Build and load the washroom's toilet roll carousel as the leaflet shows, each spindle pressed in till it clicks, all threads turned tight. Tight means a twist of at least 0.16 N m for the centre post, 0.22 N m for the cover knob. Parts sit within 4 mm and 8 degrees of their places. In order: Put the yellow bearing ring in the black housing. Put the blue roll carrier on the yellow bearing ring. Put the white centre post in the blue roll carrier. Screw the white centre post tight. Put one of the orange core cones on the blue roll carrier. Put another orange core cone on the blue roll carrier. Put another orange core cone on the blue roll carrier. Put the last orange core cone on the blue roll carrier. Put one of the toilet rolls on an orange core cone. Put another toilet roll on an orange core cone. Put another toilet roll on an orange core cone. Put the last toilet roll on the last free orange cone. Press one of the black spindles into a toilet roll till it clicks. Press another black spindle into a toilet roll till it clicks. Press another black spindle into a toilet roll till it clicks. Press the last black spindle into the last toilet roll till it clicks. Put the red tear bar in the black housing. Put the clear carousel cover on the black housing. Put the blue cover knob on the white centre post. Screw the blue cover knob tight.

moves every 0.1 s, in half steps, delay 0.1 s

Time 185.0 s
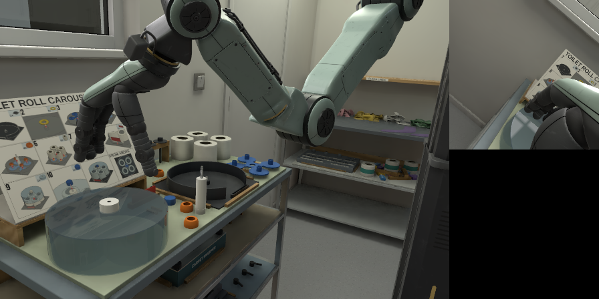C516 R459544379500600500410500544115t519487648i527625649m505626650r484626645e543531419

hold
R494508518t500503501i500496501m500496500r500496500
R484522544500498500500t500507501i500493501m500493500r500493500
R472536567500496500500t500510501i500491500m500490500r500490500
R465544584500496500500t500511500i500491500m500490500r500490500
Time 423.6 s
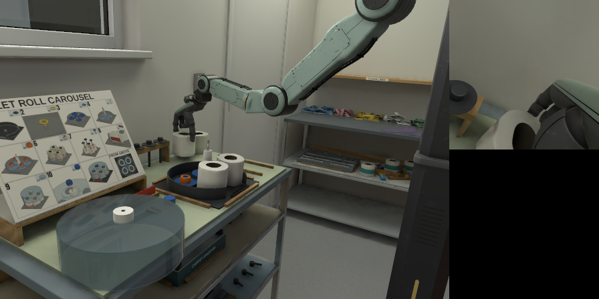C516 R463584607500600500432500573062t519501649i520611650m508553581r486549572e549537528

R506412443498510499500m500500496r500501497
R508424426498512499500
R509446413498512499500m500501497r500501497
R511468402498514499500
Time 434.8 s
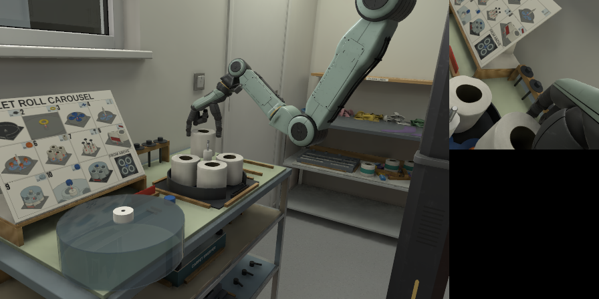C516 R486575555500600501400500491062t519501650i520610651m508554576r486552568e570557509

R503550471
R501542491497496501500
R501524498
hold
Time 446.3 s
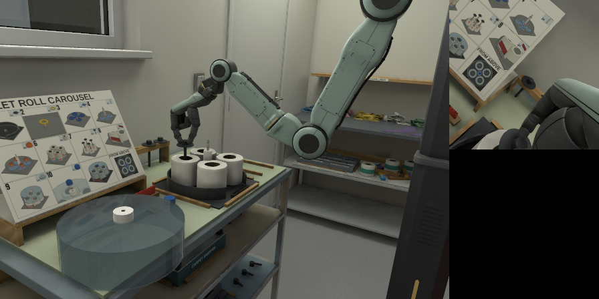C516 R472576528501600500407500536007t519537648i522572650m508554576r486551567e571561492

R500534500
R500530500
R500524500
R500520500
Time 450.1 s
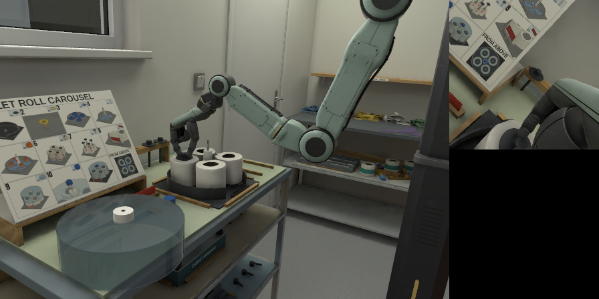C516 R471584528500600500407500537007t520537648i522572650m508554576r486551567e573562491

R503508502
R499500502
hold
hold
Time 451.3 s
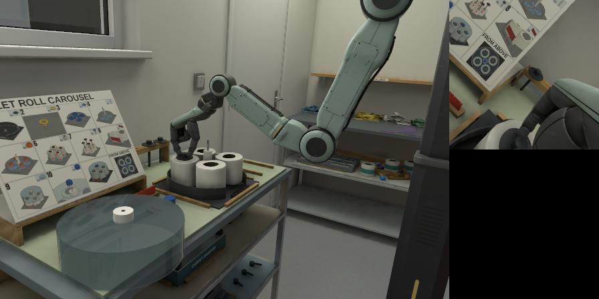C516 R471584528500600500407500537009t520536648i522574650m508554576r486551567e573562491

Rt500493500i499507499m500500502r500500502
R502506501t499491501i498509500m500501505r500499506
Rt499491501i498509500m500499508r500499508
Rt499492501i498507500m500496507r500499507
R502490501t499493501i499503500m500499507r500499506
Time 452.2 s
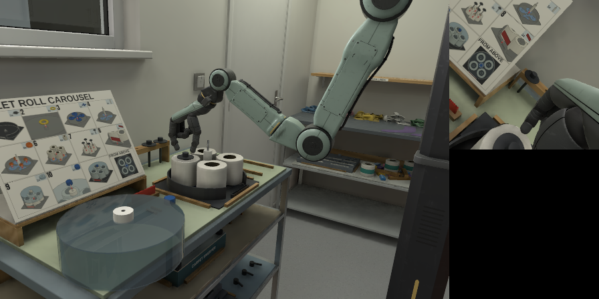C516 R470576531501600500407500537023t519525649i520582650m508552588r487548579e567559494

R456490583500506500500t500505500m500501501
R456506588500508500500t500503500
R456512588500508500500
R456514588502508501500
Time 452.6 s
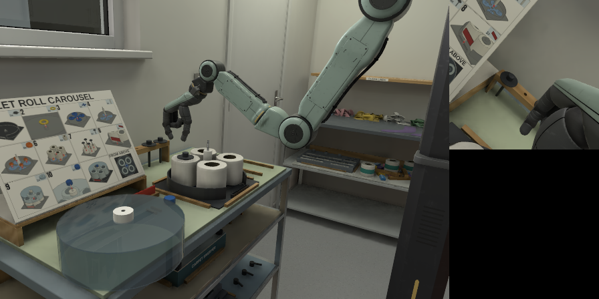C516 R461575550501600500409501542017t519531649i520581650m508552589r487548580e556552505

R456512588502508501500
R455514589502508501500
R453516588502508504500
R456518583502506504500
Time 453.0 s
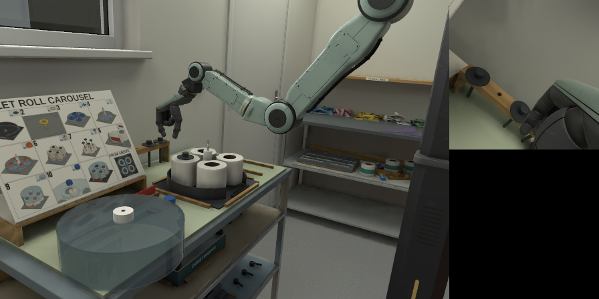C516 R450578569502600499412502547017t519531649i520581650m508552589r487548580e546543515

R461516579502506501500
R466512566502506501500
R472510551503506502500
R485508530
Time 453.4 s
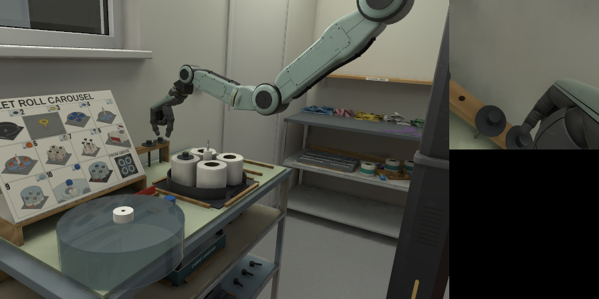C516 R442581586502600499414502551017t519531649i520581650m508552589r487548580e538531525

hold
R498500499501500503500
hold
R500502500
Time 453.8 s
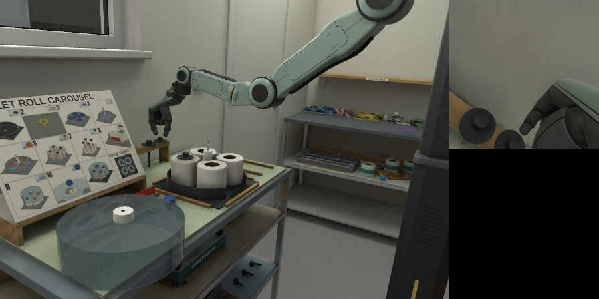C516 R441582588501600500415501552017t519531649i520581650m508552589r487548580e538530525

R497510501
R496522500
R497524498
R498520499
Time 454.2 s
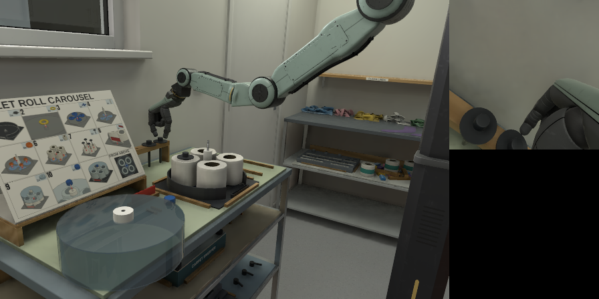C516 R440585588501600500415501552017t519531649i520581650m508552589r487548580e537530525

R500512500
hold
hold
hold
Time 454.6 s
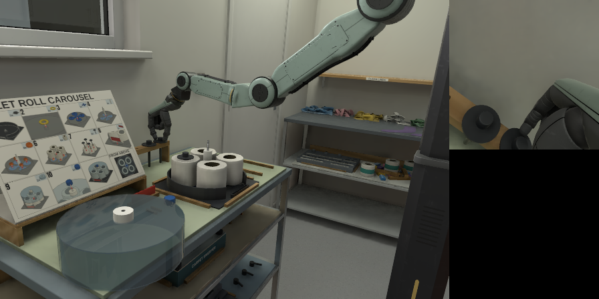C516 R440586588500600500415500552016t519531649i520581650m508552589r487548580e537530525

Rt500503500i500498500
Rt500506500i501495500
hold
Rt500506500i501495500
Rt500506500i500495500
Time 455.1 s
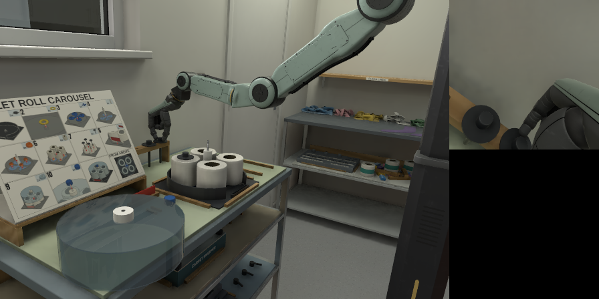C516 R440586588500600500415500552010t519536649i521577650m508552589r487548580e537530525

Rt500500499i500495500
Rt500503499i500499500
Rt501508498i501494498m500500499r500500499
Rt501515496i502489496m500500496r500500496
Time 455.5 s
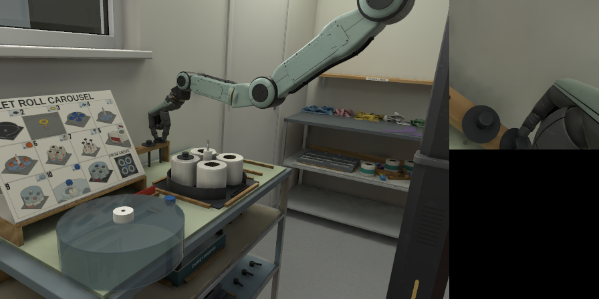C516 R440586588500600500415500552008t519537649i521574650m508553589r487548580e537530525

Rt501518495i502485495
R500498500m500500496r500500496
R500478500t502516495m500500496r500500497
R500452500t502513497i502489497m500500496r500500497
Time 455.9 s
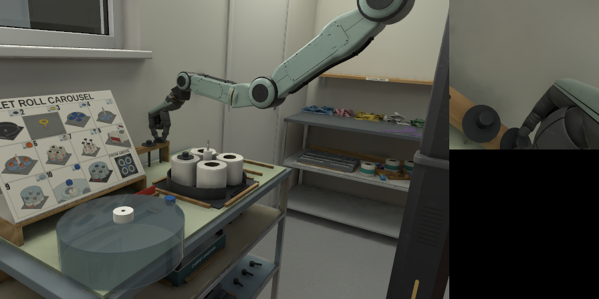C516 R440586588500600500415500552005t519539649i521573650m508553585r487548575e537530525

R500424500t501509498i501492498m500500496r500501497
R501406498t502511497i502491497m500500496r500501497
R504400498t502512496i502488496m500500496r500501497
R511406493t502514496i502487496m500500497r500501497
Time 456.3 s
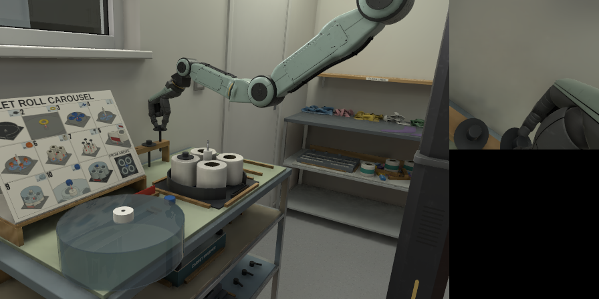C516 R440568588500600500415500552005t519539649i521574650m508553580r487549571e536528526

R529426478t502515495i502485495m500501497
R548446461r500501498
R564466450r500502499
R573480443
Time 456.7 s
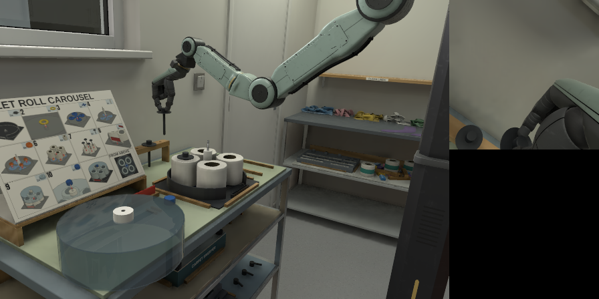C516 R448553582500600501415499552005t519540648i521574650m508554576r487550568e540534523

R578490439
R580492438
R580492438
R580492438
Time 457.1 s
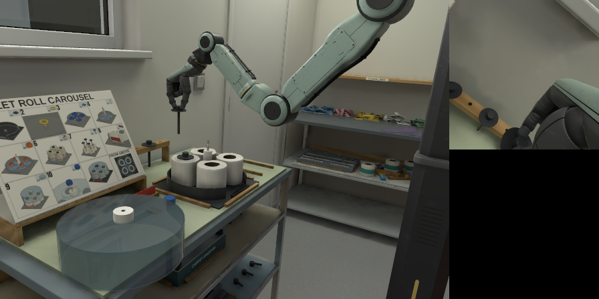C516 R465550568499600501415499552006t519539648i521574650m508554576r487552568e551546515

R581492436
R578494439
R563518451
R544544465
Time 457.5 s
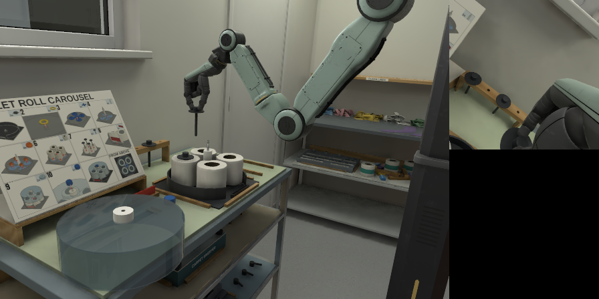C516 R482549555499600501415499552006t519539648i521574650m508554576r487552568e561554507

R523552481t502513497i501488497r500500499
R509546493t502508498i501492498
R500528500t502506499i501493499
R500510500i501493498r500500501
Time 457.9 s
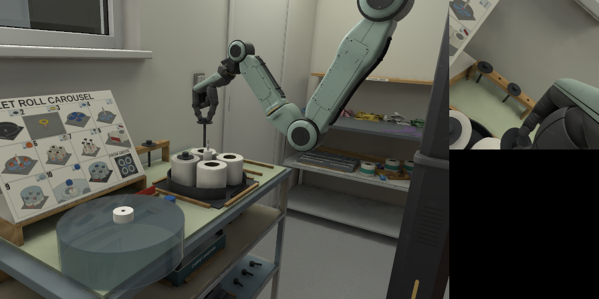C516 R487559551500600500415500552006t520539649i521574650m508554576r487552567e568558502

hold
Rt501507498m500500501
R500502500
R499526502
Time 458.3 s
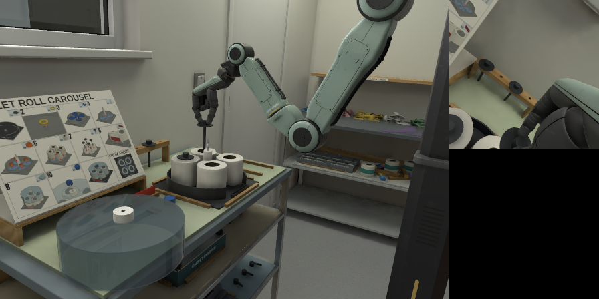C516 R487560551500600500415500552007t520539649i521574650m508554576r487552568e568558502

R499554502
R500566500t500507498
R500566500t500509498i501492498
R501554498t501510497i502490497m500500499
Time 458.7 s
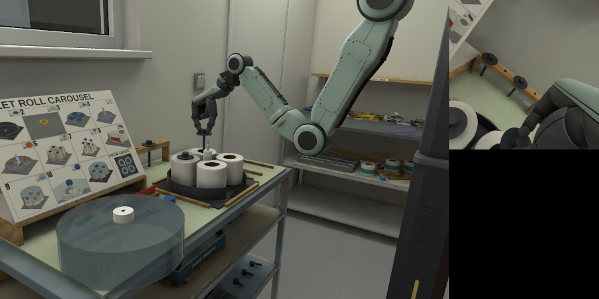C516 R486569552501600500415501552007t520539649i521574650m508554577r487552568e572560499

R500542500t501512497i502489497
R500534500t501510497i501490497r500500499
R500530500t501507498i501493498
R500526500i501493498
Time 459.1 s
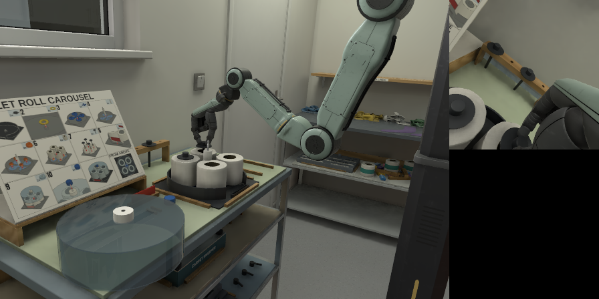C516 R486581552501600500415501552006t519539649i521574650m508554576r487552568e577562495

R501522498m500500501r500500501
R501518498
R500522500t501509498i501492498
R500528500t501510498i501490497
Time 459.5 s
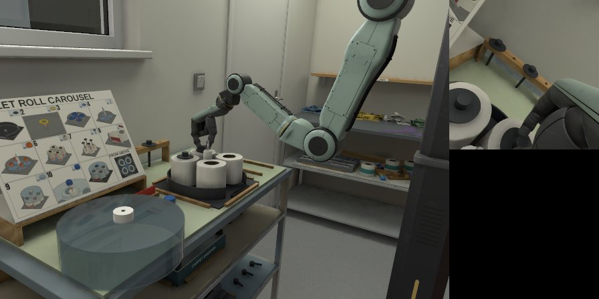C516 R486584552500600500415500552006t519539648i521574650m508554576r487552568e578562495

R500534500t501512497i501489497m500500499r500500499
R500536500t502514496i502487496
R502534501t502515496i502486496
R502530501t502516496i502485496
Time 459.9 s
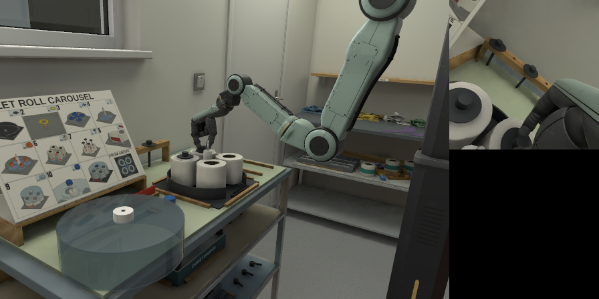C516 R486584551500600500415500552006t519539648i521574650m508554576r487552567e578562495

R500526500
R500520500
R500514500
R500510500
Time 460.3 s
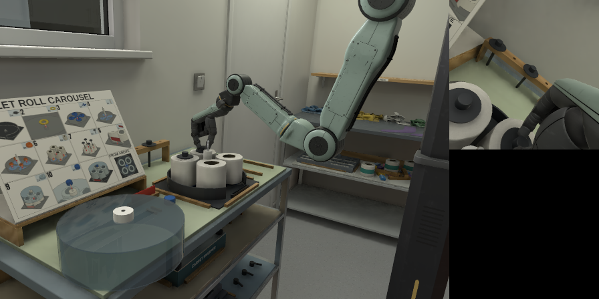C516 R486584552500600500415500552005t519540649i521574650m508554576r487552567e578562495

R500504500
R500500500
R501496498
R501494498
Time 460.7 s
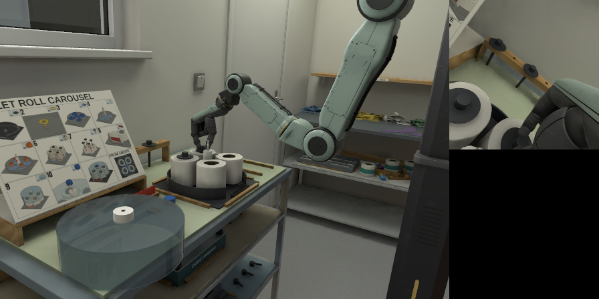C516 R486583552501600500415501552005t519540649i521574650m508554576r487552567e578562495

Rt502513496i502487496
Rt501508498i501492498
Rt501507498i501494498
Rt501506498i501495498
Rt500503499i500498499
Rt500501500i500500501
